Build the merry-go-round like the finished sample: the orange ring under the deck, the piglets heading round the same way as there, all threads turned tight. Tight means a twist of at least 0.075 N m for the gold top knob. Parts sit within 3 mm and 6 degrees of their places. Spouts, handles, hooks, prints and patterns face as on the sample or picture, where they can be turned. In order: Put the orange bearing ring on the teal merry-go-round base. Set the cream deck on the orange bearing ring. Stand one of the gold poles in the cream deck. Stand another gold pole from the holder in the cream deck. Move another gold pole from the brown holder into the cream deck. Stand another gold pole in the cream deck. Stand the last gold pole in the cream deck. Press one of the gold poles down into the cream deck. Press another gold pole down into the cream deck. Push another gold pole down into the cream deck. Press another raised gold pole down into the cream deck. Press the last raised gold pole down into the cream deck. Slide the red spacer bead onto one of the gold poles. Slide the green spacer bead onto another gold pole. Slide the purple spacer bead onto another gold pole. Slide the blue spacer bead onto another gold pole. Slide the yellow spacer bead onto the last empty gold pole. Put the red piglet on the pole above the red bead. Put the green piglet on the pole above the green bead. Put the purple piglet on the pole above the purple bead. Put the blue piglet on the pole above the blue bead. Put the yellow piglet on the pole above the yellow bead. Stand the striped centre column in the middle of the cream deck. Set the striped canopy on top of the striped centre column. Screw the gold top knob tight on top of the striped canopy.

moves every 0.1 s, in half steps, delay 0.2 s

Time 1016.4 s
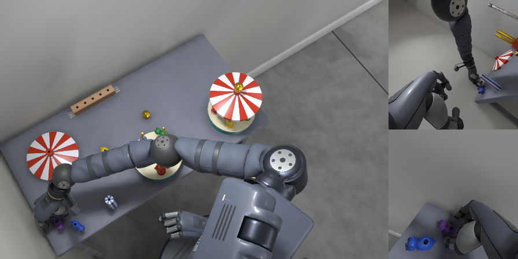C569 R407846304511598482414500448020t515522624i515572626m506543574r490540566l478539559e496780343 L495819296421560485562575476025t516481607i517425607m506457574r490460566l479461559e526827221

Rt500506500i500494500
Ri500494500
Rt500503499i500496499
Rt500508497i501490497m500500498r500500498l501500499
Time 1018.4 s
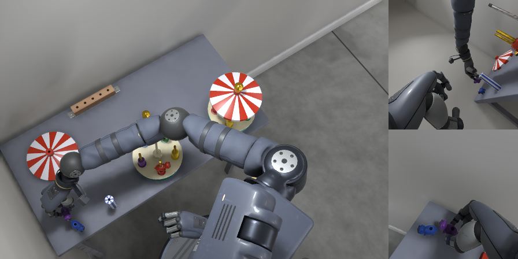C569 R417833310511598483414501449010t515528624i515562625m507545563r490541556l478542551e502774361 L495819296421560485562575476025t516481607i517425607m506457574r490460566l479461559e526827221

R562444544501500496500
R568444550501500496500
R571446552502498497500e558466563
R572450553502498497500e563466559
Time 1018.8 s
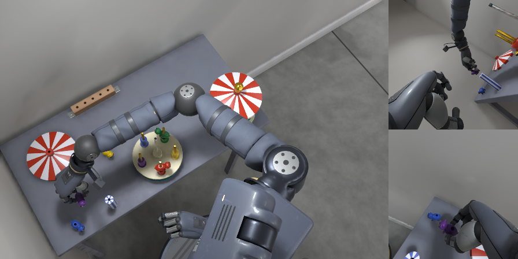C569 R428823318513598484414503448010t515528624i515562625m507545563r490543556l478542551e511767377 L494819296421560485562575476025t516481607i517425607m506457574r490460566l479461559e526827221

R574458555501500496500e567470554
R576466556501500496500e572476551
R579472558501500496500e574480545
R581476559501498496500
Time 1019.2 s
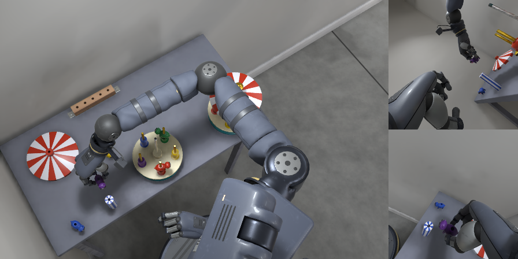C569 R446811331515598485415505448010t515528624i515562625m507545563r490543556l478542551e526760390 L495819296421560485562575476025t516481607i517425607m506457574r490460566l479461559e526826221

R581478559501498496500
R576482556502500497500
R564492548502500497500
R550500537
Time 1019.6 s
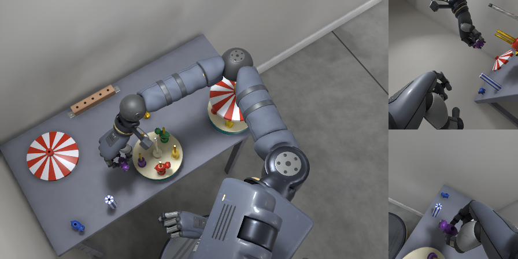C569 R464806344517598486415508448010t515528624i515562625m507545563r490543556l478542551e544757399 L495819296421560485562575476025t516481607i517425607m506457574r490460566l479461559e526827221

R532506525501498496500
R516508512
R504506505
hold
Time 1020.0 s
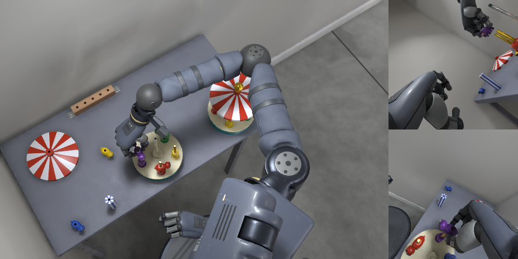C569 R473806351519597487415510448010t515528624i515562625m507545563r490543556l478542551e556756402 L495819296421560485562575476025t516481607i517425607m506457574r490460566l479461559e526827221

hold
hold
R500504500498498503500
R498508499495496507500e509504501
R500508500
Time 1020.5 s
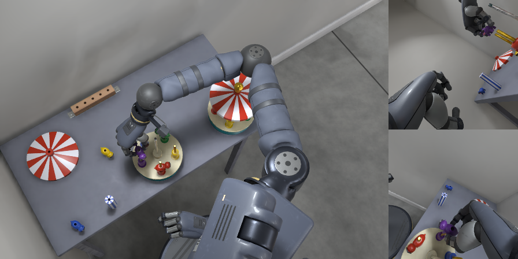C569 R474807351520597487415510448010t515528624i515562625m507545563r490543556l478542551e557757402 L495819296421560485562575476025t516481607i517425607m506457574r490460566l479461559e526827221

R500508500
R501512498497500500500
R501516498
R500510500500500500500
